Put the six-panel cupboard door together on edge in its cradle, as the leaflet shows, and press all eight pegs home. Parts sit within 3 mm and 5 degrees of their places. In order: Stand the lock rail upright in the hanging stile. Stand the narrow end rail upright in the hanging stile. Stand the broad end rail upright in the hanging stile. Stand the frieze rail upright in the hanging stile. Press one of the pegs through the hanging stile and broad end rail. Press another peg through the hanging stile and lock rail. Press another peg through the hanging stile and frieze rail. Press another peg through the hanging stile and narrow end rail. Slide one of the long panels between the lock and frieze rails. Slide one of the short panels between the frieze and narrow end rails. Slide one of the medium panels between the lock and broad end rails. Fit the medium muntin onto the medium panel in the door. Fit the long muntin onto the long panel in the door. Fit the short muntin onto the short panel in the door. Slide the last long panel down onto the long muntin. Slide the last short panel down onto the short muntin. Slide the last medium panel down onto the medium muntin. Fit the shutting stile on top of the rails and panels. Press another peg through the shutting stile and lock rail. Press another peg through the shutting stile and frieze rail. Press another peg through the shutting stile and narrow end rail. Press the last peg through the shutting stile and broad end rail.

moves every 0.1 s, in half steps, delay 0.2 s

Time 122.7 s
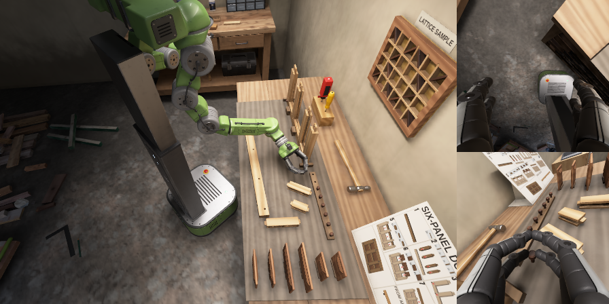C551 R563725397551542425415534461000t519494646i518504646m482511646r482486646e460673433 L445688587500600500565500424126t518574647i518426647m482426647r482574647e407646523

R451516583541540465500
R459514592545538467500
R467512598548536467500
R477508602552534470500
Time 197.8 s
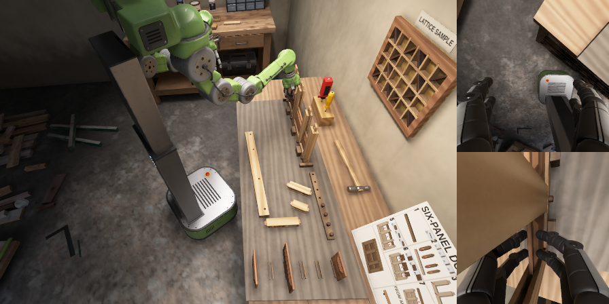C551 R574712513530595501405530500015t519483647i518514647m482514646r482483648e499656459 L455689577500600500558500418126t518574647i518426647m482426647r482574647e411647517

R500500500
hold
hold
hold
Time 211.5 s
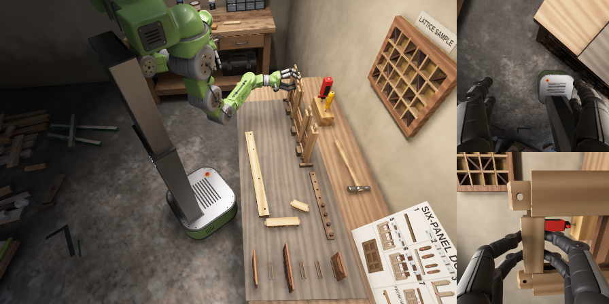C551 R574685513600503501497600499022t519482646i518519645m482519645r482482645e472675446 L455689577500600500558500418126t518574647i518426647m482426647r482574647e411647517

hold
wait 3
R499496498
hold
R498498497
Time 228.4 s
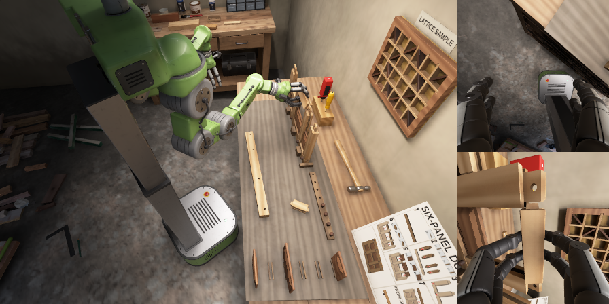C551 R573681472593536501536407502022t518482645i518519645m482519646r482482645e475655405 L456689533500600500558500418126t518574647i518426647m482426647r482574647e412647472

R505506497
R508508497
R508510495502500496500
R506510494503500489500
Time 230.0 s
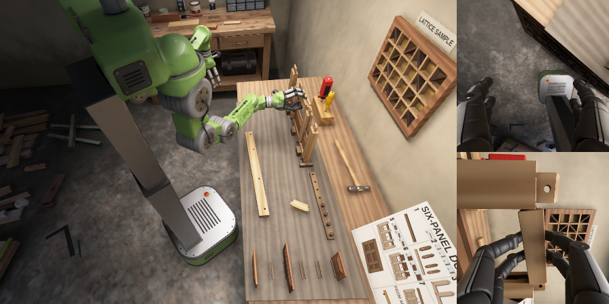C551 R573685473600499501498400504022t518482645i518520646m482522646r482484645e475663407 L455689533500600500558500418126t518574647i518426647m482426647r482574647e412647472

R501490490507500515500
R500474488507502526500
R500456488505502535500
R499444491503500536500
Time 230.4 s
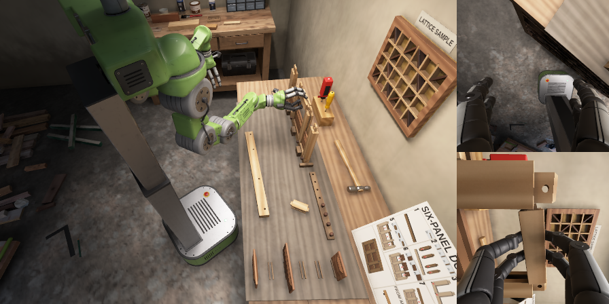C551 R574684472600504501504400503022t518482645i518520645m482521646r482484645e475662406 L455689533500600500558500418126t518574647i518426647m482426647r482574647e412647472

R499444494502500534500
R500456496503502527500
R500470496503502519500
R501486497
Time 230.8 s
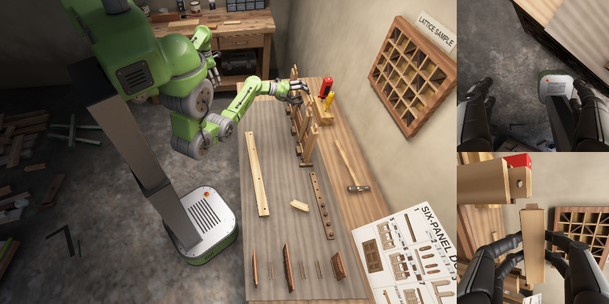C551 R574674471596529501529404501022t518482645i518520645m482520646r482483645e474655404 L456688532500600500558500418126t518574647i518426647m482426647r482574647e412647472

R499494498499500503500
hold
hold
Rt500524489i499463480m499462479r499533482
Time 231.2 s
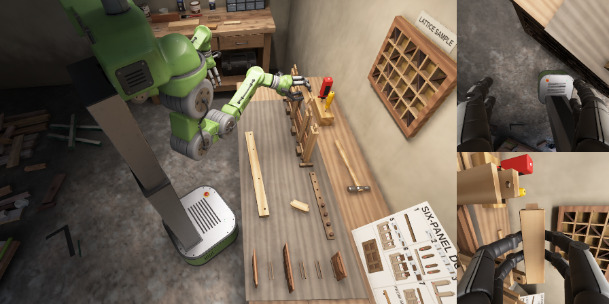C551 R574671471593537500537407501022t518482645i518520645m482520646r482483645e475652405 L456689533500600500558500418126t518574647i518426647m482426647r482574647e412647472

hold
R499502498
R500514504503502498500
R499526510505502497500
R498530508
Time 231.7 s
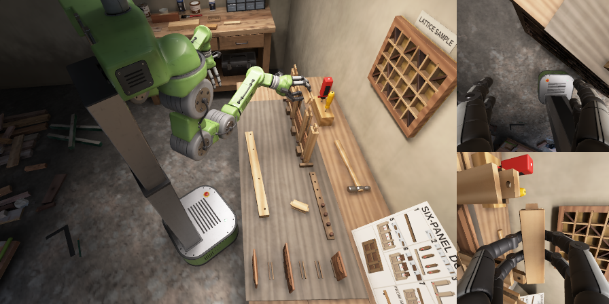C551 R574672471593537500537407500022t518482645i518519645m482520646r482483645e475652405 L455688533500600500558500418126t518574647i518426647m482426647r482574647e412647472

R498528501
R499526498
R498524497
R498516497
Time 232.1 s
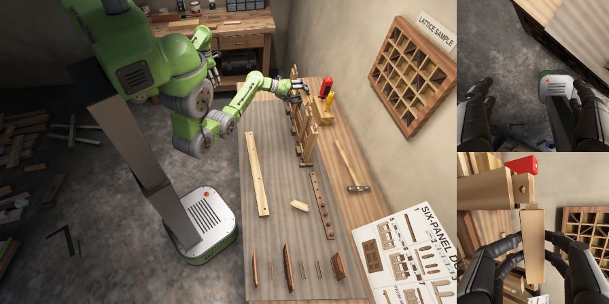C551 R574678473593536500536407498022t518482645i518519645m482520646r482483645e476654406 L456689533500600500558500418126t518574647i518426647m482426647r482574647e412647472

R498512497
R499508498
R501502497
R503502498
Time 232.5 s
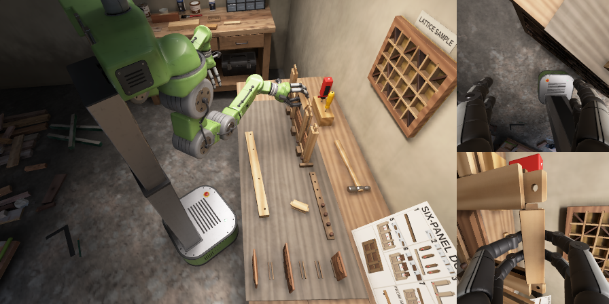C551 R573682473593536500536407498022t518482645i518519645m482520646r482483645e476655406 L455688533500600500558500418126t518574647i518426647m482426647r482574647e412647472

R508502497499500498500
R508504497500500493500
R505504497501500487500
R501506497501500478500
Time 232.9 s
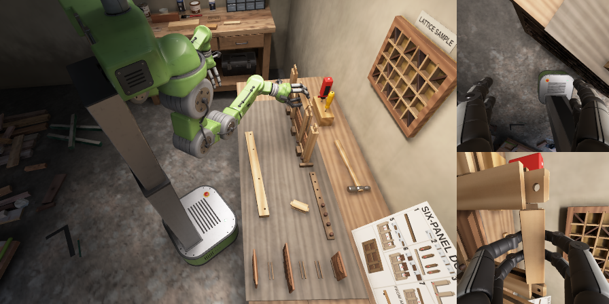C551 R575682473594535500535406499022t518482645i518519645m482520646r482483645e476655406 L455689533500600500558500418126t518574647i518426647m482426647r482574647e412647472

R496510498500500467500
R493512497501500464500
R492512498501500464500
R492514498501500471500
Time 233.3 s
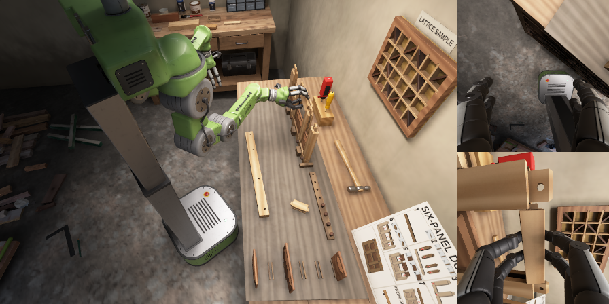C551 R575684472598520500520402498022t518482645i518519645m482520646r482483645e475659406 L455688533500600500558500418126t518574647i518426647m482426647r482574647e412647472

R494514499501500483500
R496508498502500492500i499463480m499462479r499533483
Ri499463480m499462479r499533483
R498500497499500498500i499463480m499462478r499533482
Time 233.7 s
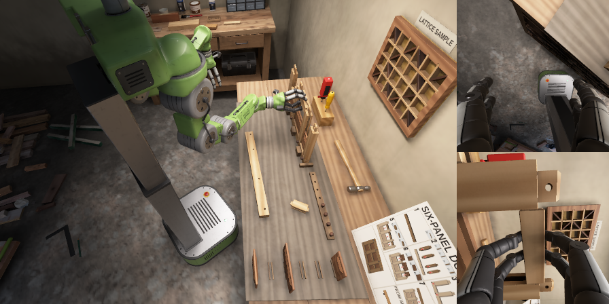C551 R574687473600499500499400498022t518482646i518519645m482520646r482483645e476663408 L456689533500600500558500418126t518574647i518426647m482426647r482574647e412647472

Ri499463480m499462479r499533482
Ri499463480m499462479r499533482
R501502497t501524488i499463480m499462479r499533482
R501518497i499463480m499462479r499533482
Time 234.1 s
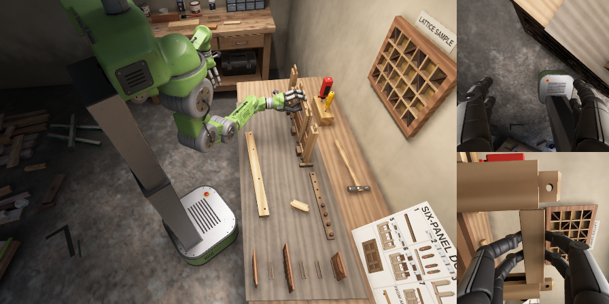C551 R574687473600498500498400498022t518482646i518519645m482520646r482482645e476663408 L455688533500600500558500418126t518574647i518426647m482426647r482574647e412647472

R499538498i499463480m499462479r499533482
R499554498i499463480m499462479r499533482
R499560498i499463480m499462479r499533482
R499546498i499463480m499462479r499533482
